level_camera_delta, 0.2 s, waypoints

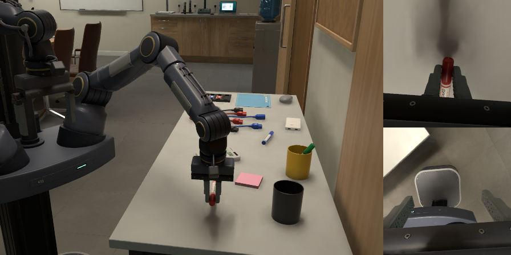R -337 305 854, 0 100 0, -66 0 -75, 110. L 61 549 929, 2 99 13, -99 1 12, 17. Base. Camera 603, 0 35 94, 100 0 0

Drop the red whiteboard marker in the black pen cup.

R500500500500500500500 L514461497481491502483 B500500500
